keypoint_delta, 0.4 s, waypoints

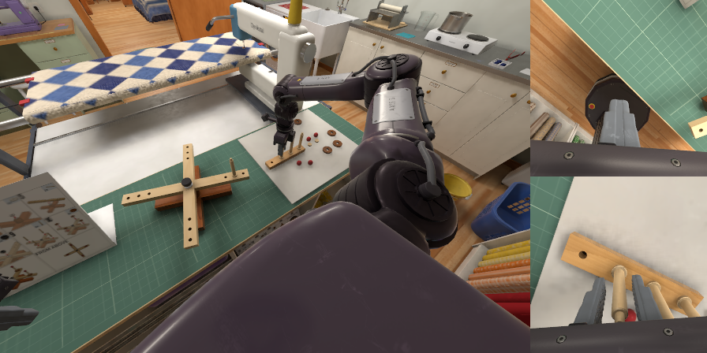R 77 580 565, 0 100 0, 41 0 91, 30. L -419 393 -19, 0 100 0, 27 0 96, 0. Base. Head -44 54. Camera 657, 0 81 58, 100 0 0

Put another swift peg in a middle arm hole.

R500500500512500527488500473 L500500500
